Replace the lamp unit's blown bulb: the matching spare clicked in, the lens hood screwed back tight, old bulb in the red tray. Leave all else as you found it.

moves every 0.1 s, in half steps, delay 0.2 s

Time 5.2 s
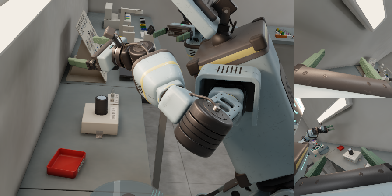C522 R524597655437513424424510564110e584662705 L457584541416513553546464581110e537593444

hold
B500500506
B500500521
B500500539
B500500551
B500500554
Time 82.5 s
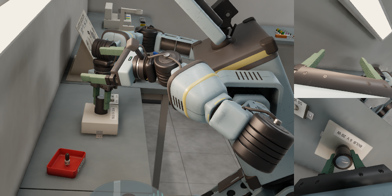C522 R468654597500600500568500427046e504604665 L468584512407513534528464589110e566593434

R500500500500610500500
R500500500500610500500
R500500500500610500500
R499500498500610500500e501492498
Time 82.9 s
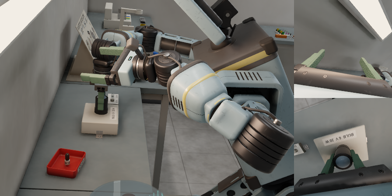C522 R468654597500600500492500400046e504604665 L468584512407512534528464589110e566593434

R499500498500610500500
R499500498500610500500
R499500498500610500500
R499500498500610500500
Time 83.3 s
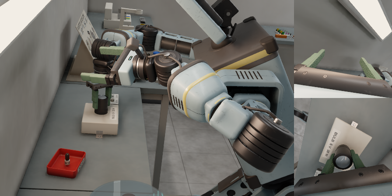C522 R468654597500600500421500439046e504603665 L468584512407512534528464589110e566593434

R499500498500610500500e501488498
R499500498500610500500
R499500498500610500500
R499500498500610500500
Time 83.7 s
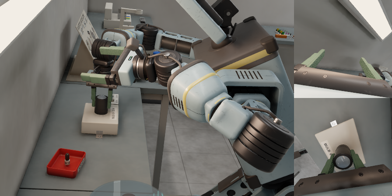C522 R468654597500600500402500518046e504602665 L468584512407512534528464589110e566593434

R499500498500610500500
R499500498500610500500
R498500499500610500500
R496500499500610500500
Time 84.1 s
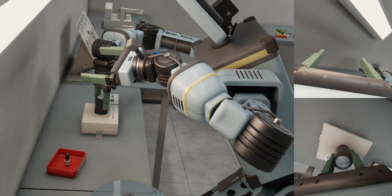C522 R468655597500600500447500585046e504601665 L468584512407513534528464589110e566593434

R496500499500610500500e501488498
R496500499500610500500
R498500499500610500500
R498500499500610500500
